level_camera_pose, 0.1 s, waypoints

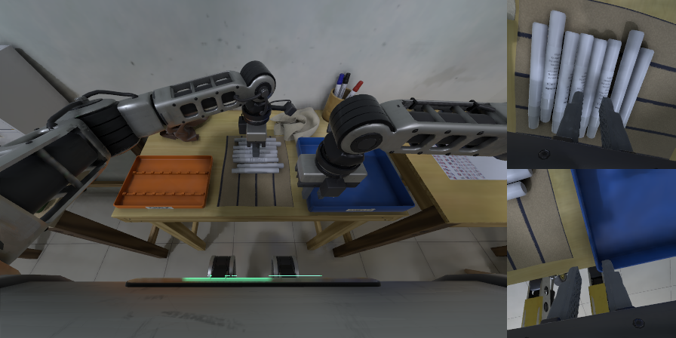R 141 364 175, 1 100 0, 100 -1 -1, 26. L 7 395 337, 0 100 0, -1 0 -100, 21. Base. Head 0 56. Camera 441, 0 83 56, 100 0 0
R535591294501600500600499499026 L502599334500600500499500400021 B500500500 E500500

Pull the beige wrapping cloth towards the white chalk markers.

R529596294500600500600500500026 E499499
